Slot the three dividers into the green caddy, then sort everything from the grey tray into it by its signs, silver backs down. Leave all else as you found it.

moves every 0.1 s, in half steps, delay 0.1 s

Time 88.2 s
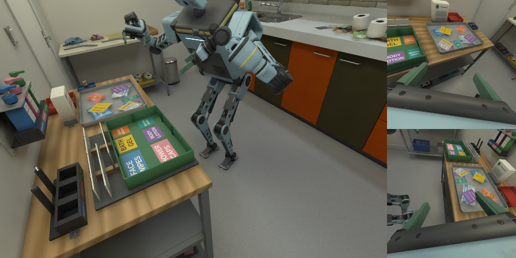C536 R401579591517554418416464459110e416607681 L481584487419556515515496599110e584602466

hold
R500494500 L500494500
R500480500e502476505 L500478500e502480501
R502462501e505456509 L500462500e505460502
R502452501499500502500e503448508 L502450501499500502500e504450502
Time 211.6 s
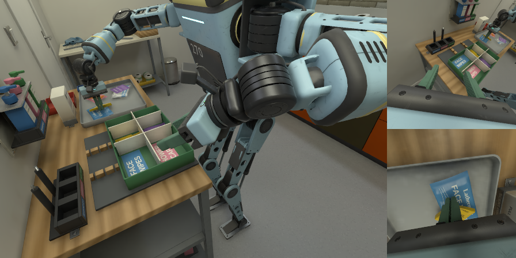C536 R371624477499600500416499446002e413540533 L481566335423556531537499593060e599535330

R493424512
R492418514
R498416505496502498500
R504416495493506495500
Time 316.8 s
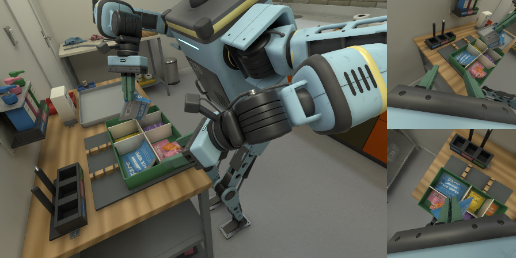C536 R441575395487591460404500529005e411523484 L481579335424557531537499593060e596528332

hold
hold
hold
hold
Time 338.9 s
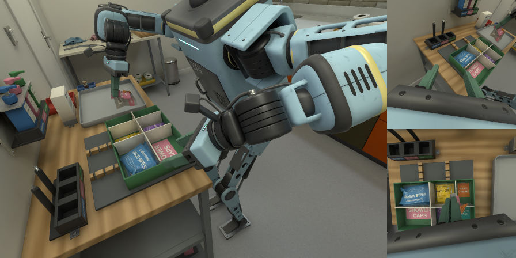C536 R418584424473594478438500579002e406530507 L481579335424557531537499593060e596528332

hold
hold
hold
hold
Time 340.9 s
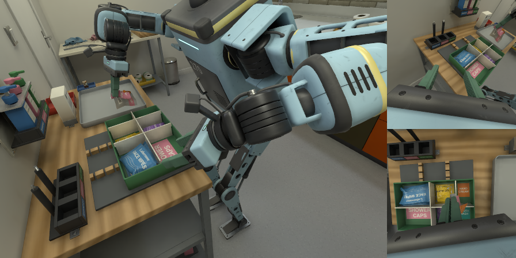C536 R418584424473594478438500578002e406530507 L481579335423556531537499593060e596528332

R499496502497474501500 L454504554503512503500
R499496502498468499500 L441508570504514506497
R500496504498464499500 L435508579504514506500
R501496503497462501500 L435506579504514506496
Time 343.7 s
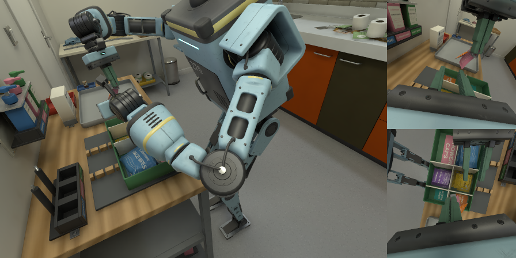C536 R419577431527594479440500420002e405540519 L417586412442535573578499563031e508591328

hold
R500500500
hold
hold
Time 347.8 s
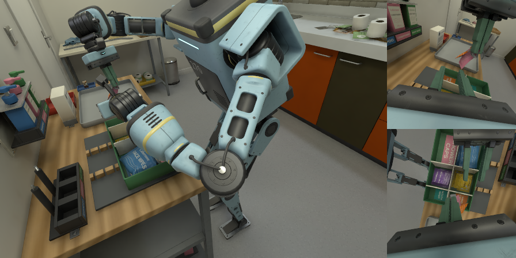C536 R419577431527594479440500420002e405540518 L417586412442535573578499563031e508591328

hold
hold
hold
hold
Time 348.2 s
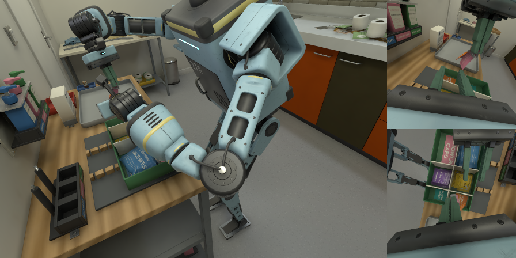C536 R419577431527594479440500420002e405540518 L417586412442535573578499563031e508591328

hold
L500500500504498495500
L499500502508494486497
L498500505511492479500
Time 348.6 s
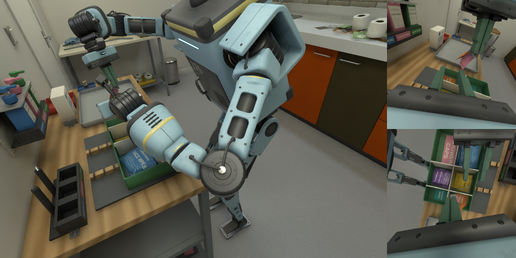C536 R419577431527594479440500420002e405540518 L417586412442535573577497563031e508591328

L496498505514492473500
L496500505517490470500
L498500505518490469500
L497500507516490468500
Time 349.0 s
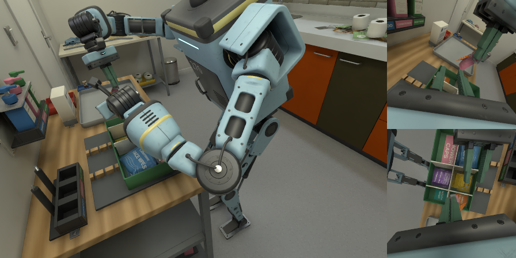C536 R419577432527594479440500420002e405540518 L416586413444538574570475567028e506591329

L496498505515490470500
L496498505517488470500
L497500507517488470500
L497500507515490470500
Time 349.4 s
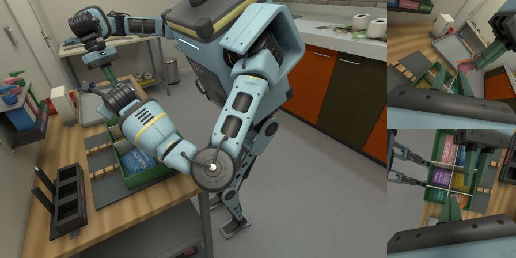C536 R419577431527594479440500420002e405540518 L416586414447541574556451567028e503591331

L498500505515490470497
L498498505517490470500
L498498505517490470500
L497498507518490469500
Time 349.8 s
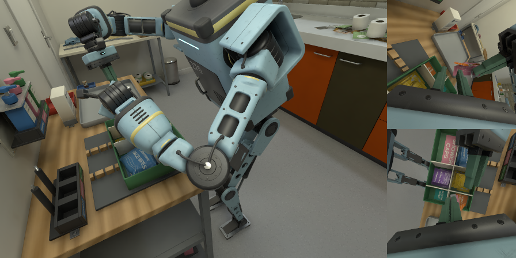C536 R419577431527594479440500420002e405540518 L415586416451543576537431563025e500591333

L497500507515490470500
L497500507515490470500e490494502
L498498505517488470500
L498498505517488470500
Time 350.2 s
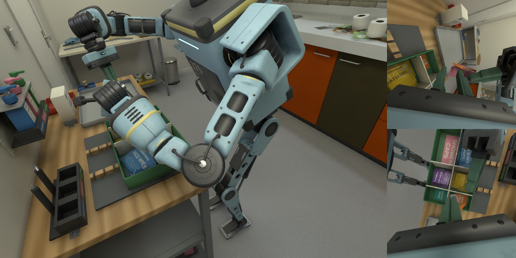C536 R419577432527594479440500420002e405540518 L414585417456544578514417555025e498591334

L498498505515490470497
L497498507516490468497
L497498507518490469500
L497498507517490470500
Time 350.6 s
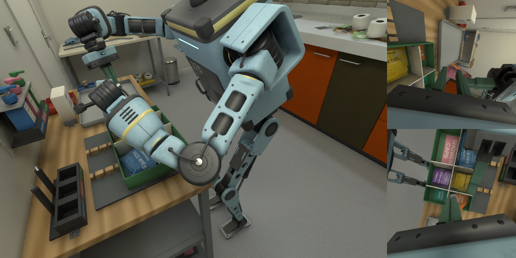C536 R419577431527594479440500420002e405540518 L414585418459544580489411543022e496591336

L496498505515490470500
L498498505517490470500
L497498507517490470500
L497498507517490470500
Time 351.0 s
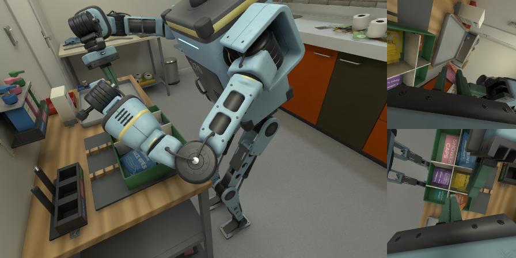C536 R419577431527594479440500420002e405540518 L413584420463542583465411530022e494591337

L495496507515490470500
L495498507516488468500
L497498507517490470500
L495500511515492476500
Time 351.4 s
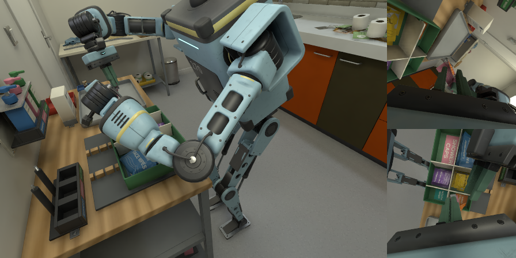C536 R419577431527594479440500420002e405540518 L412584421466540585442420515022e493591339

L494502515510494482500
L493508521505496489500
L491510526
L490512528
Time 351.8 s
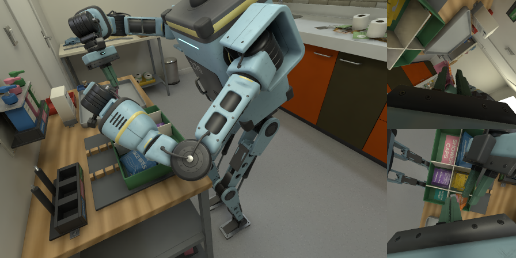C536 R419577431527594479440500420002e405540518 L411585425468537587431428505022e491592341

L489512526
L490510524
L494508519
L497506512
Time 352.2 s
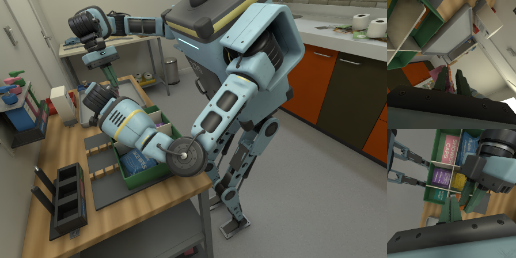C536 R419577432527594479440500420002e405540518 L409587431468537587431428505022e488593345

hold
hold
L500500500500500500478
hold
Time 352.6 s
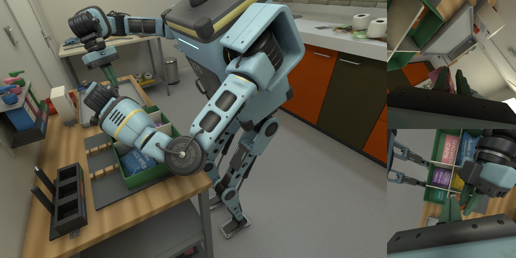C536 R419577431527594479440500420002e405540518 L408588432468537587431428505022e487594346

hold
hold
hold
hold
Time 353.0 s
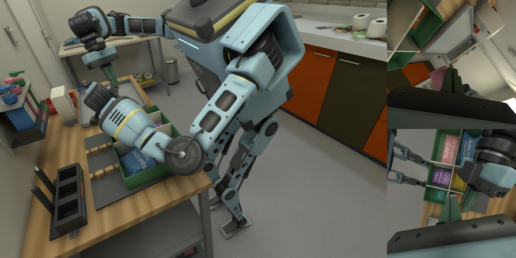C536 R419577431527594479440500420002e405540518 L408588432468537587431428505002e487594346

hold
hold
hold
hold
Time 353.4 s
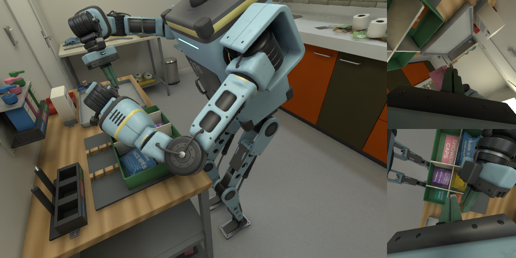C536 R419577431527594479440500420002e405540518 L408588432468537587431428505002e487594346

R504492502 L495500496
R510484502 L490502493
R512480503 L489504495
R512478503 L490506493
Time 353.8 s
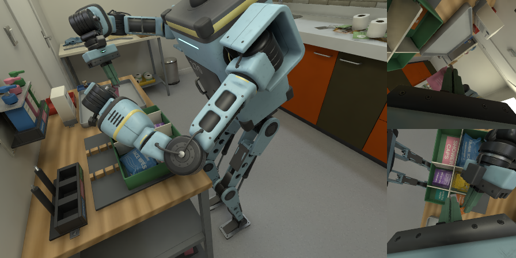C536 R421575432527594479440499420002e405539519 L407588431468537587431428505002e487593346

R513476506500500500500 L488506493
R514476504 L486508492
R514476504 L486508492
R515474505 L486510492
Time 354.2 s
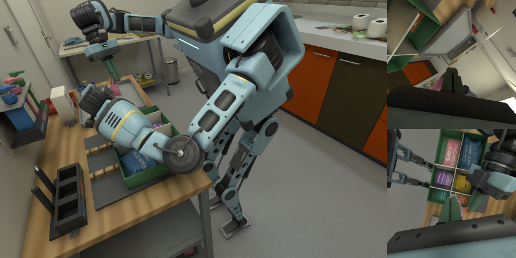C536 R423571432526594479440499420002e406537519 L405588430468537588431428505002e486593347

R517472505 L484512491
R517472505 L482512490
R517470505 L481514488
R517468505 L481516488
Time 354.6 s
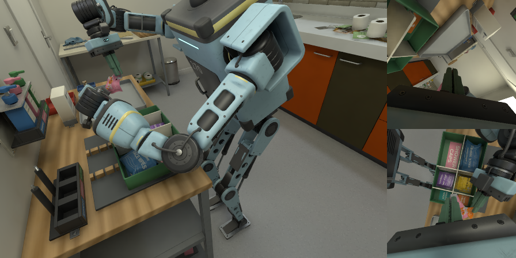C536 R425567433525594479440498420003e406535519 L403588430469536588431428505002e485593348

R519468506 L480518487
R522466505 L480520487
R522466505 L480520485
R519470506 L482520486
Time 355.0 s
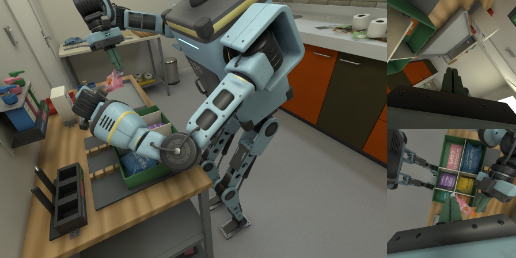C536 R428562434525594479440498420002e406533519 L401589428469536588431428505002e484592349

L491508496
hold
hold
hold
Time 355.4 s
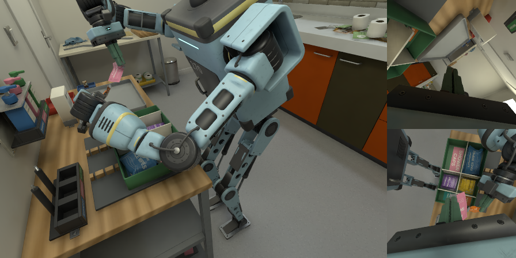C536 R430559435526594479440499420002e407531519 L399591427468537587431428505002e484592349

R501500498
hold
hold
hold
